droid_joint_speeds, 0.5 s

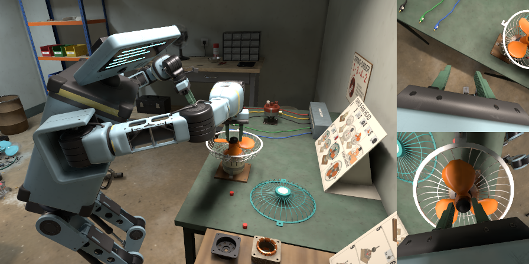R joints 125 4 -92 66 -84 92 165, 572 11 968, 1 0 -100, -97 22 -1, 41. L joints 114 70 -61 135 -95 94 55, 432 285 1042, 42 -6 -91, -15 -99 0, 55. Torso joints 392. Base. Camera 328 -951 1467, 9 90 -43, 99 -12 -4

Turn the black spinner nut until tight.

[-0.02, 0.01, 0.04, 0.02, -0.04, 0.02, -1.18, 0.63, 0.00, 0.00, 0.00, 0.00, 0.00, 0.00, 0.00, 0.50, 0.000, 0.000, 0.000, 0.000]
